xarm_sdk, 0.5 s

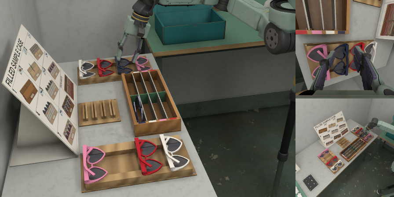R 775 -109 93, 36 11 -93, 90 24 37, 50. Base. Camera 582 1171 693, 8 -85 -52, -100 -7 -3
arm.set_servo_cartesian([775.4, -108.5, 92.8, 158.2, -0.5, 105.4])
arm.set_gripper_position(354)
base.move(0.0, 0.0, 0.0)

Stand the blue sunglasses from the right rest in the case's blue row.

arm.set_servo_cartesian([789.8, -165.0, 75.6, 155.1, 0.0, 104.7])
base.move(-0.1, 0.2, 0.0)
